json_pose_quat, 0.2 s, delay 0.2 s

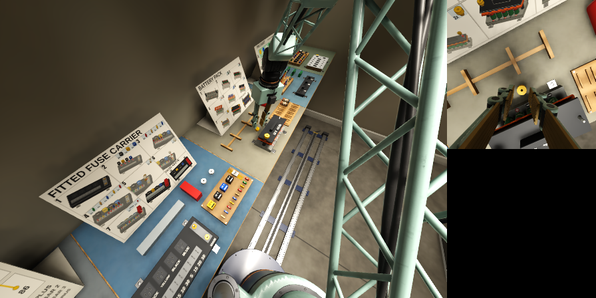R 683 445 913, -1 0 -100, 83 -56 -1, 36. Base. Camera 41 252 1513, 50 34 -80, 57 -82 0
{"arm": {"position": [0.683, 0.445, 0.913], "rotation": [0.001, -0.882, -0.472, 0.004], "gripper": 0.036}, "base": [0.000, 0.000, 0.000]}

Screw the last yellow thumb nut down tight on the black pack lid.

{"arm": {"position": [0.683, 0.445, 0.910], "rotation": [0.002, -0.878, -0.479, 0.001]}}
